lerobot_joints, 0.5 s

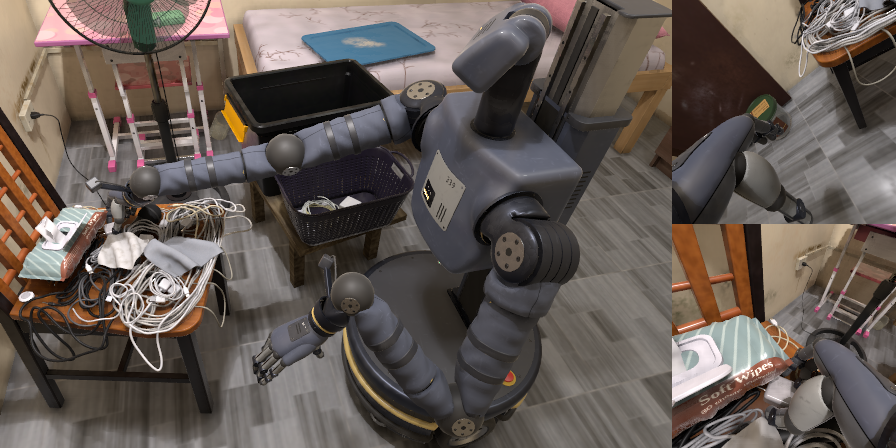R joints 68 6 -25 21 -8 -61 96, 812 -312 475, 40 15 -90, 27 -96 -4, 28, tips 16 17 125, 15 77 126, 6 44 74, -10 40 66, -21 39 60. L joints 16 19 -22 132 8 -104 30, 456 160 497, 0 0 -100, -100 0 0, 96, tips 15 12 123, 21 -106 124, 4 -106 125, -13 -107 122, -28 -104 102. Torso joints 283. Camera 540 626 1317, -23 -69 -69, -96 26 6
{"right_j1.pos": 68.5, "right_j2.pos": 6.2, "right_j3.pos": -25.0, "right_j4.pos": 21.3, "right_j5.pos": -8.2, "right_j6.pos": -60.6, "right_j7.pos": 95.8, "right_grip.pos": 29, "right_thumb_x.pos": 15.6, "right_thumb_y.pos": 17.3, "right_thumb_z.pos": 124.8, "right_index_x.pos": 15.3, "right_index_y.pos": 76.8, "right_index_z.pos": 125.6, "right_middle_x.pos": 6.0, "right_middle_y.pos": 43.7, "right_middle_z.pos": 74.4, "right_ring_x.pos": -9.6, "right_ring_y.pos": 40.3, "right_ring_z.pos": 66.2, "right_little_x.pos": -21.1, "right_little_y.pos": 38.9, "right_little_z.pos": 59.7, "left_j1.pos": 15.8, "left_j2.pos": 18.7, "left_j3.pos": -22.2, "left_j4.pos": 131.5, "left_j5.pos": 8.3, "left_j6.pos": -104.5, "left_j7.pos": 29.8, "left_grip.pos": 100, "left_thumb_x.pos": 15.1, "left_thumb_y.pos": 12.0, "left_thumb_z.pos": 123.1, "left_index_x.pos": 21.1, "left_index_y.pos": -105.7, "left_index_z.pos": 124.2, "left_middle_x.pos": 4.0, "left_middle_y.pos": -106.2, "left_middle_z.pos": 125.3, "left_ring_x.pos": -12.5, "left_ring_y.pos": -106.9, "left_ring_z.pos": 121.5, "left_little_x.pos": -28.1, "left_little_y.pos": -104.4, "left_little_z.pos": 102.2, "t1.pos": 282.9}

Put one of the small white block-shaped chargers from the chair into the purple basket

{"right_j1.pos": 68.9, "right_j2.pos": 5.8, "right_j3.pos": -25.1, "right_j4.pos": 19.5, "right_j5.pos": -8.4, "right_j6.pos": -59.5, "right_j7.pos": 96.1, "right_grip.pos": 4, "right_thumb_x.pos": 15.6, "right_thumb_y.pos": 26.1, "right_thumb_z.pos": 124.0, "right_index_x.pos": 15.3, "right_index_y.pos": 68.0, "right_index_z.pos": 124.9, "right_middle_x.pos": 6.0, "right_middle_y.pos": 43.8, "right_middle_z.pos": 74.5, "right_ring_x.pos": -9.7, "right_ring_y.pos": 39.6, "right_ring_z.pos": 66.2, "right_little_x.pos": -20.6, "right_little_y.pos": 38.8, "right_little_z.pos": 59.2, "left_j1.pos": 15.8, "left_j2.pos": 18.7, "left_j3.pos": -22.2, "left_j4.pos": 131.4, "left_j5.pos": 8.3, "left_j6.pos": -104.4, "left_j7.pos": 29.8, "left_grip.pos": 100, "left_thumb_x.pos": 15.0, "left_thumb_y.pos": 12.0, "left_thumb_z.pos": 123.1, "left_index_x.pos": 21.1, "left_index_y.pos": -105.7, "left_index_z.pos": 124.2, "left_middle_x.pos": 4.0, "left_middle_y.pos": -106.2, "left_middle_z.pos": 125.3, "left_ring_x.pos": -12.6, "left_ring_y.pos": -106.9, "left_ring_z.pos": 121.5, "left_little_x.pos": -28.2, "left_little_y.pos": -104.4, "left_little_z.pos": 102.2, "t1.pos": 282.9}
